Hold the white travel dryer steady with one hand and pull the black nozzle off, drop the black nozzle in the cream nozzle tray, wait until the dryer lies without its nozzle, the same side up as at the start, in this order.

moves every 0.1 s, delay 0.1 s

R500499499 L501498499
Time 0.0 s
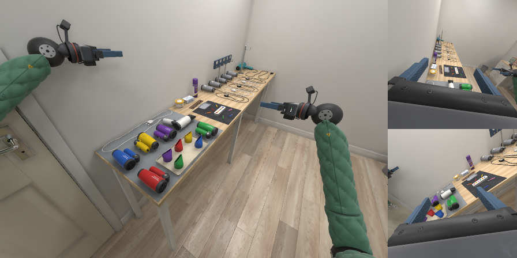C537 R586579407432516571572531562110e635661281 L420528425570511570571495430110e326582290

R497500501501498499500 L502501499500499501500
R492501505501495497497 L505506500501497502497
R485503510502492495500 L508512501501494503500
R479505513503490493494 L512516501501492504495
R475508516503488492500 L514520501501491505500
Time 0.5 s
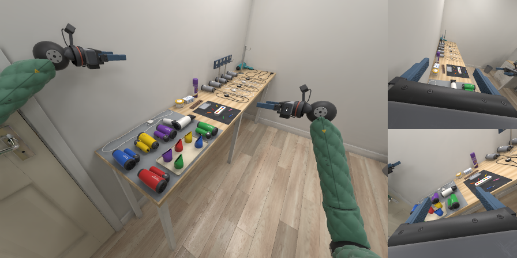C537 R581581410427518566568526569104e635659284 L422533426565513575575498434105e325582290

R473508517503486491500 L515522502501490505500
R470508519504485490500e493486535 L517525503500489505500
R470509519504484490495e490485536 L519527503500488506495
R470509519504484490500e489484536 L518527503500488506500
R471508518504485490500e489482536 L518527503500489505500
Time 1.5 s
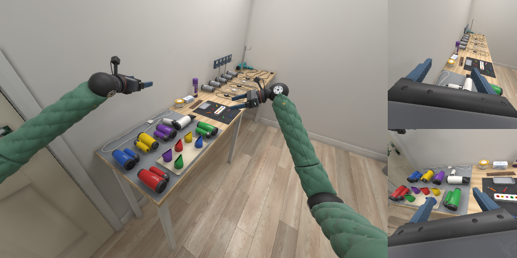C537 R550592431412541524524497597094e628642317 L441562430530525592593513466095e337597301

R471508519504485490495 L521528505495496504495e521512519
R472509519504485489500 L523527505494497504500e521509520
R475511521504486489500 L527529508493498503500e522509521
R476511521504486490500 L526530509493500503500
R473507518504485490495 L523526505493501503496
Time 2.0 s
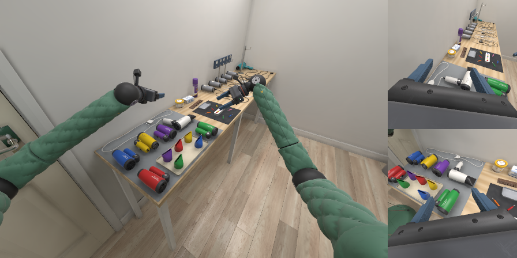C537 R535598442418557503495488599089e617629334 L453578433523536590594516470090e347603310

R471505516504485490500 L521524503492502503500
R472507517504485490500e464471532 L523526504491504503500
R473509519504485490500e462470530 L523528506491505503500
R474510520505486490496e463468529 L523529508490506503497
R474511520505485489500e461465528 L522528509490507503500
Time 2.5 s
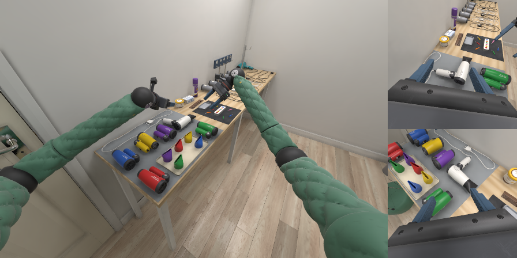C537 R521603452431571485464485592080e602615350 L465594437526551582591516462083e356605317

R475512518504485489500e459465526 L522526508490507503500
R474513517504485490500e456465524 L521526507490507504500
R476516517505486490500e455466521 L520526507491508504500
R477518515505486490500 L518526508491508504500
R478521512505486490497 L517528509491507504500
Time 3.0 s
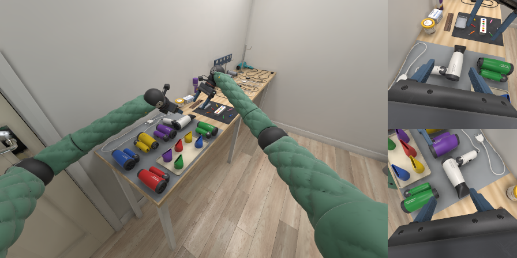C537 R507612462451583474438487577080e584599361 L476609442532566567584514447083e365604325

R482521509504487491500 L515525509493505504500
R487519506503489492500 L513521506495503503500
R490515503503491494500 L510516504496501503500
R493510501503494496500 L507511503
R497504501502497498500 L504505501499500501500
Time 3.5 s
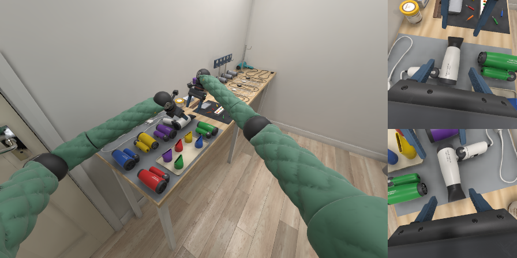C537 R499622466469590471422493562077e567588366 L483621446532575557579512440083e374604330

R499500499
L501499499
R501499498500500500500
hold
R500498498
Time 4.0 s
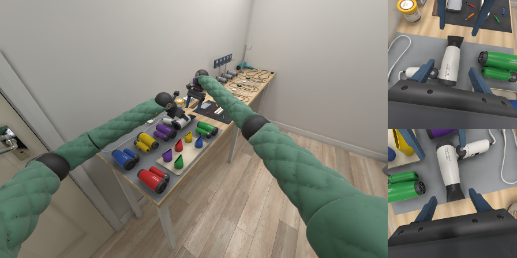C537 R498623467471591471420494560077e565587366 L483623446532576557579512440083e375605331

hold
hold
L502497498
L502496498
hold
hold
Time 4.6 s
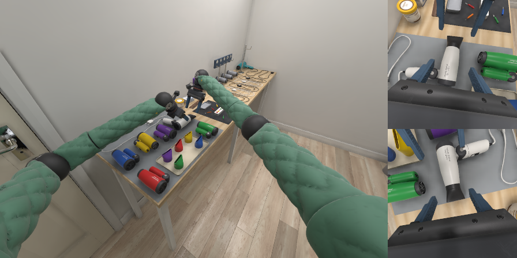C537 R498623467471591471420494560077e565587366 L484622446532576557579512440083e375605331

hold
R499506497 L502506502
R497514495 L504514505
R496522494 L506521508
R495524493 L506522510
R496523493 L505521509
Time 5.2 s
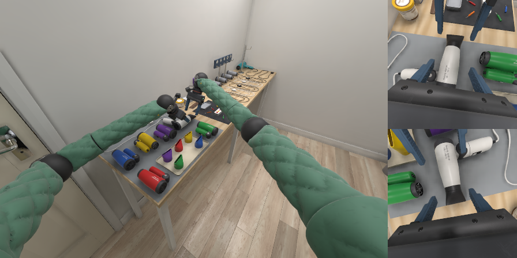C537 R497629466471591471420494560077e565590366 L485628448532576557579512440083e377607332

R497518494 L505516506
R498512496 L504511504
R499508496 L502507502
R500503497 L501503501
hold
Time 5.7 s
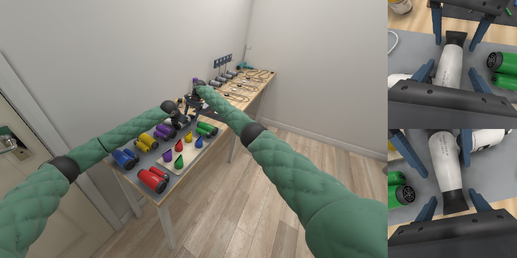C537 R495639464471591471420494560077e565595364 L487637452532576557579512440083e381610332

L501498499
R500498498500500500460 L501498499500500500460
R500498498500500500460 L501499499500500500460
R501498498500500500460 L501499499500500500460
R501498499500500500460 L501498499500500500460
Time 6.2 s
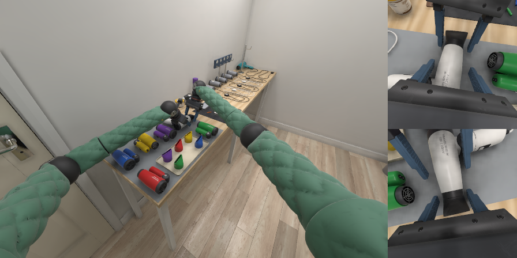C537 R495639464471591471420494560056e565595364 L487637452532576557579512440072e381610332

R501498499500500500490 L502499498500500501460
R500498499500500500490 L501499498500500500490
R501498498500500500490 L501499498500500500490
L501499498500500500490
hold
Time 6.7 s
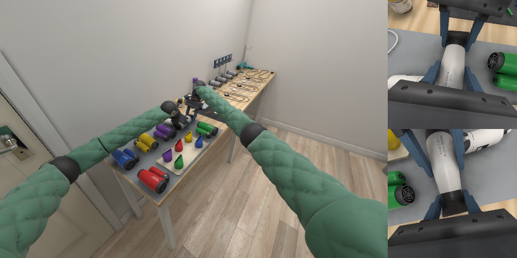C537 R495639464471591471420494560049e565595364 L487637452531576557579512440055e381610332

L501499498
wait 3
R503498502
R506498506
R509498509
R511498510
R510498509
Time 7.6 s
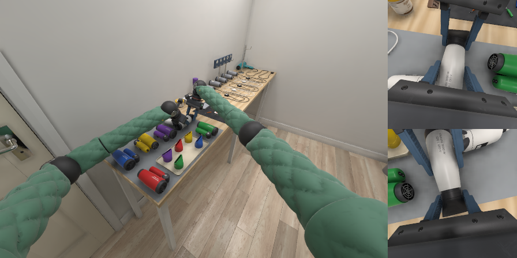C537 R497639466471591470420494560049e563593365 L487637453531575558580512441055e381611332

R508498507
R507498505
R507497504
R506493503
R505491501
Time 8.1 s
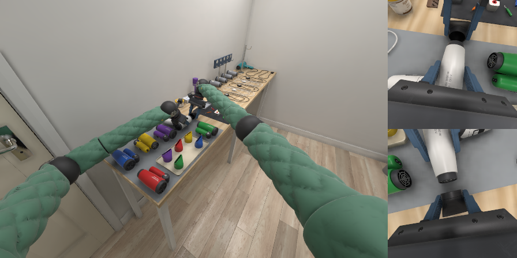C537 R501639471471591470420494560049e559587366 L487637452532575557579512440055e381611332

R502493498
R501496496
hold
R501497495
hold
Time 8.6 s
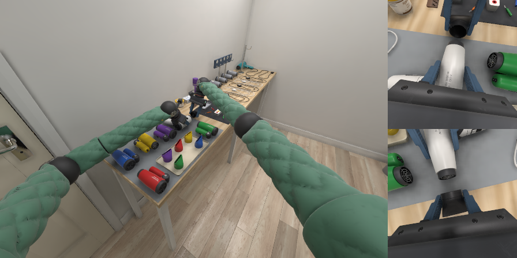C537 R502637473471591470420494560049e558584367 L487637452532576557579512440055e381611332

hold
R503488494500503501500
R507478491500507500500
R511471488500510500500e518509497
R511468485500512501500 L501499499
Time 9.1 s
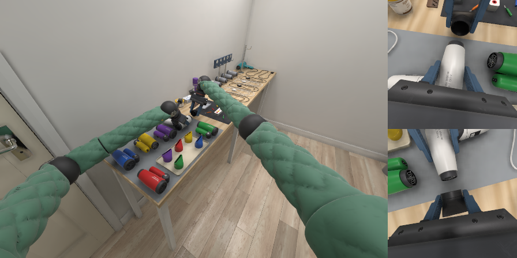C537 R503633471470591472423494564049e564587366 L487637452532576557579512440055e381611332

R509469480500515501500
R506475475499517501500 L500499499
R503483471499518501500
R501490470499518501500
R499495470499518500500e516528486
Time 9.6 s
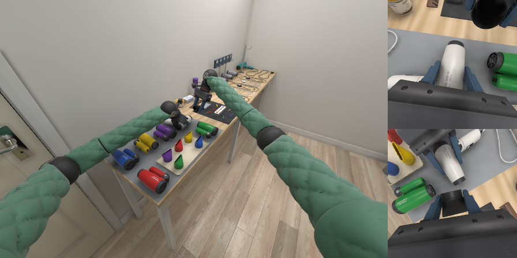C537 R507620460463591482444493582049e584600361 L487637452532576557579512440055e381611332

R498498470499519500500
R497499470500519500500
R498499470500518501500
R498499469500518501500
R498499470499518500500
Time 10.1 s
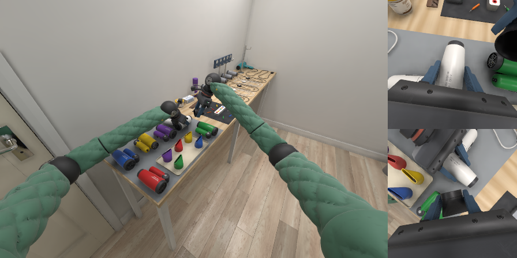C537 R506619445459591496475493597049e597615352 L487637452531576557579512440055e381611332

R497499470499518500500
R496498470500518500500e505521486
R496499470500518500500
R495499470500518500500
R494499471499518500500
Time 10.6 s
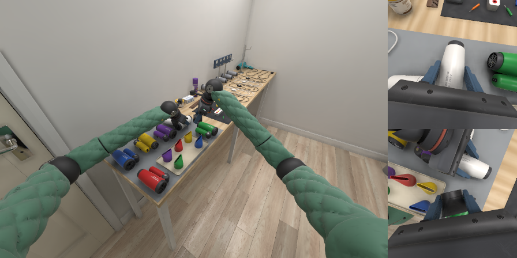C537 R504619430460591510509493599049e604625343 L487637453531576557579512440055e381611332

R492499471499518500500
R490499470500518500500e494516490
R489498471500518500500e492516491
R490499472500518500500e496510494
R490499472500518500500e505499499
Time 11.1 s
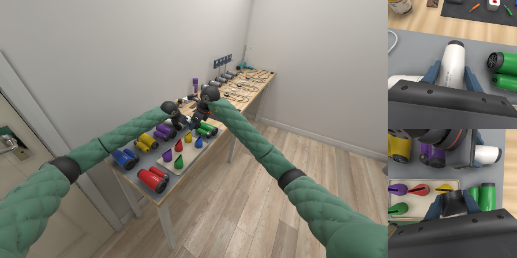C537 R500619415465591522542494591049e604634337 L487637453532576557579512440055e381611333

R490499470500518500500e507494502
R490498470500518500500e509488505
R490500470499518500500e510483508
R491503471499518500500e511479509
R491512471500517500500e507487505
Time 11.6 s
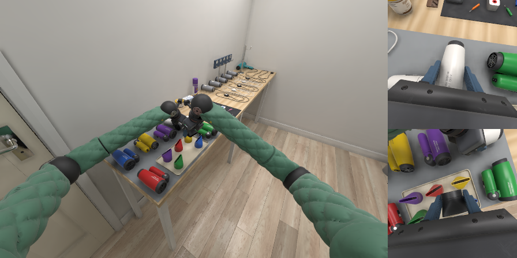C537 R495619400475591533569494572049e609629338 L487637453532576557579512440055e381611333

R492521473500515500500e506493502
R495528481499510500500e508497499
R497530490499505500500e507503495
R499528494
R500522496
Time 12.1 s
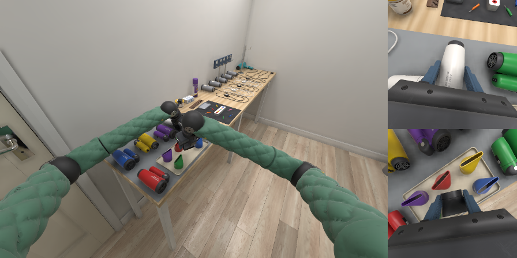C537 R491631389483591537584494554049e614626339 L487637453532576557579512440055e381611333

R500514498
R500509498
hold
R500500499
hold
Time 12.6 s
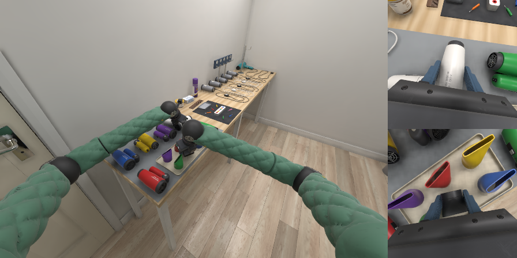C537 R491639388483591537584494554049e615629336 L487637453532576557579512440055e381611333

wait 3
R500497499
hold
R499497498
hold
hold
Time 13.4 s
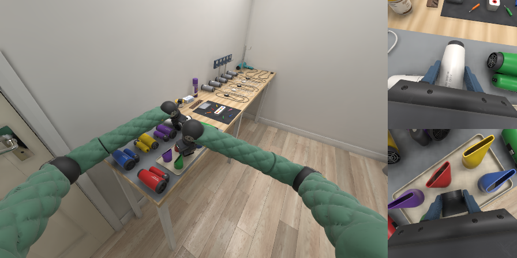C537 R491639388483591537584494554049e615629336 L487637453532576557579512440055e381611333

hold
R501499500501500500514
hold
R500499499500500500500
hold
R500495498
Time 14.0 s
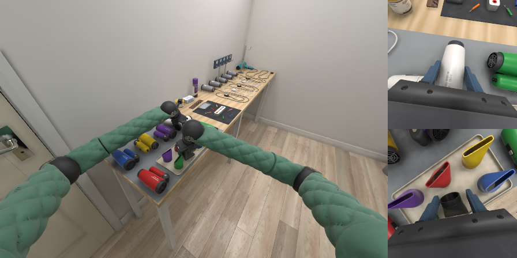C537 R491639388483591537584494554063e615629336 L487637453532576557579512440055e381611333

R501490497
R502483495 L500499499500500501527
R504476493
R507468489
R512462485
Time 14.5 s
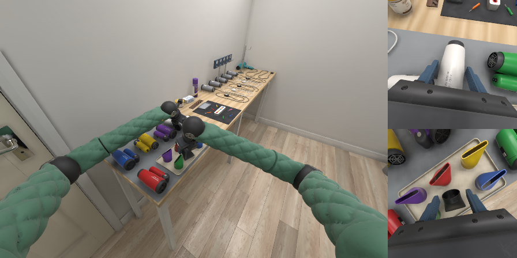C537 R492633386483591537584494554063e616627337 L487637453531576557579512440077e381611333

R516463483e518471509 L501494499
R519467483e523467508 L501488499
R519474485 L501481499
R515481487e515485500 L500474500
R509487491e512486501 L501464502
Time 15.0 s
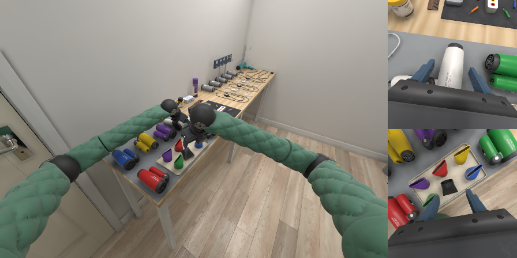C537 R501615378483591538584494554063e624614341 L487633453531576557579513440082e381609334

R504493496 L502456503
L503455503
L504457504
R500499499 L504464504
L503471503
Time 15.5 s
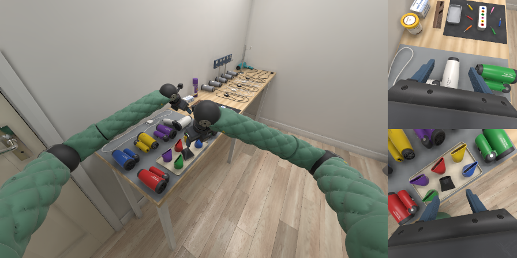C537 R503612376483591537584494554063e627610341 L488613455531576557579513440082e382599339

L501481502
L500491500
hold
hold
hold
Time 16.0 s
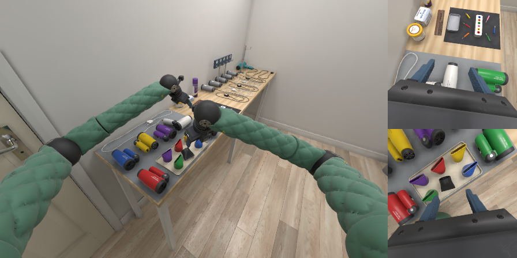C537 R503612376483591537584494554063e627610341 L489605456531576557579513440082e383595341

hold
hold
L498499499
L497499499
hold
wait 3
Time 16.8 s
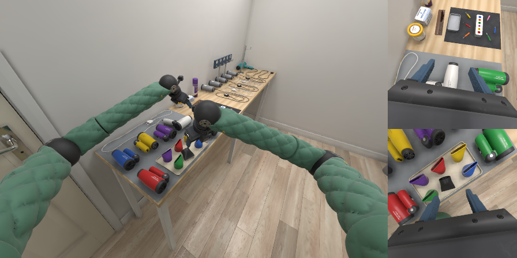C537 R503612376483591537584494554063e627610341 L489605456531576557579513440082e383595341

hold
hold
hold
hold
hold
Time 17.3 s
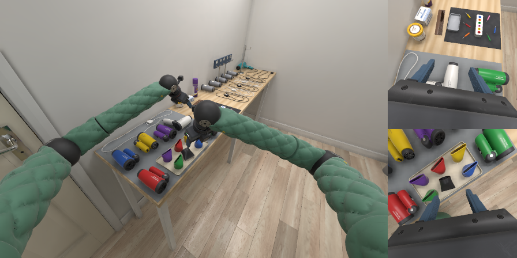C537 R503612376483591537584494554063e627610341 L489605456531576557579513440082e383595341

hold
hold
hold
hold
hold
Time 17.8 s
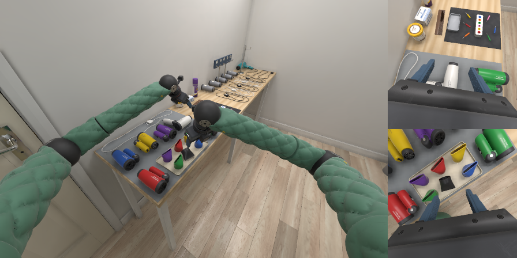C537 R503612376483591537584494554063e627610341 L489605456531576557579513440082e383595341

hold
hold
hold
hold
hold
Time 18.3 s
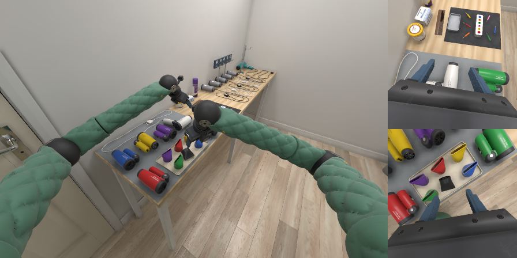C537 R503612376483591537584494554063e627610341 L489605456531576557579513440082e383595341

done
